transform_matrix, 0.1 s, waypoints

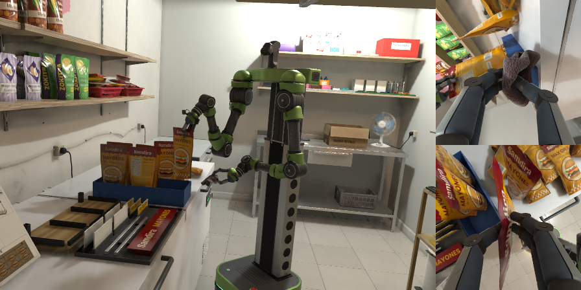R 524 -149 1186, 17 -38 -91, -91 -42 0, 0, tips 0 -4 144, 12 11 150, -12 9 150. L 343 -94 940, 93 -37 -7, 10 43 -90, 0, tips 0 11 145, 12 -7 147, -12 -5 147. Base. Camera 1457 1576 1477, -55 -82 -17, -83 55 6
right matrix: 0.380 -0.909 0.174 0.524 -0.823 -0.418 -0.384 -0.149 0.421 0.003 -0.907 1.186; gripper: 0.000; thumb: 0.000 -0.004 0.144; index: 0.012 0.011 0.150; middle: -0.012 0.009 0.150
left matrix: -0.359 0.103 0.928 0.343 -0.824 0.432 -0.367 -0.094 -0.439 -0.896 -0.070 0.940; gripper: 0.000; thumb: 0.000 0.011 0.145; index: 0.012 -0.007 0.147; middle: -0.012 -0.005 0.147
base: 0.000 0.000 0.000

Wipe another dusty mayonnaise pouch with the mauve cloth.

right matrix: 0.531 -0.812 0.242 0.570 -0.736 -0.583 -0.344 -0.116 0.421 0.004 -0.907 1.210; thumb: 0.000 0.013 0.135; index: 0.012 -0.009 0.140; middle: -0.012 -0.013 0.139
left matrix: -0.359 0.103 0.928 0.342 -0.824 0.433 -0.367 -0.094 -0.439 -0.896 -0.070 0.941; thumb: 0.000 -0.011 0.133; index: 0.012 0.013 0.137; middle: -0.012 0.013 0.138
